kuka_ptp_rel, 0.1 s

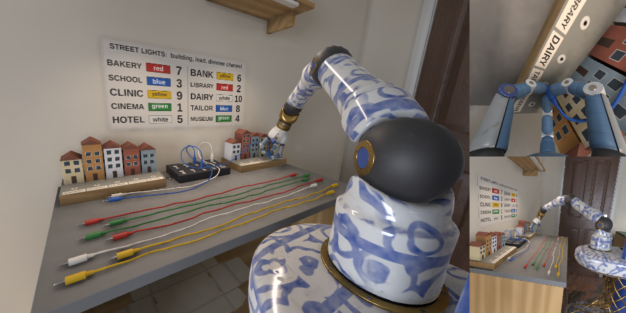R joints 36 56 3 58 18 48 -47, 664 -334 45, 41 5 -91, 91 2 41, 8, tips 0 -11 140, 12 5 132, -11 6 132. Torso joints 494. Base. Camera -44 341 279, 80 -55 -25, -56 -83 4

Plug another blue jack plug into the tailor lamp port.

PTP_REL {A1 0.00, A2 -0.33, A3 -0.03, A4 0.04, A5 -0.03, A6 0.25, A7 0.09}
GRIP(0.0)
SET_thumb({thumb_x 0.0, thumb_y -2.0, thumb_z 1.0})
SET_index({index_x 8.0, index_y 3.0, index_z 6.0})
SET_middle({middle_x -8.0, middle_y 2.0, middle_z 6.0})
